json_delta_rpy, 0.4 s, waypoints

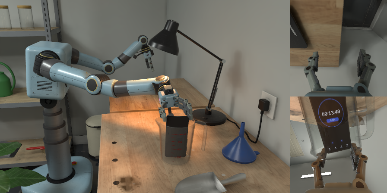R 592 -845 1042, 1 -99 -15, 99 -1 14, 69. L 694 241 950, 29 0 -96, 0 100 0, 104. Camera 383 -1554 1361, 14 94 -33, 99 -14 0

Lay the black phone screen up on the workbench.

{"right": {"position": {"x": 1.3, "y": 2.7, "z": 105.3}, "rotation": {"roll": -0.1, "pitch": 0.2, "yaw": 24.7}, "grip": 0.54}, "left": {"position": {"x": -0.4, "y": 0.1, "z": 6.7}}}
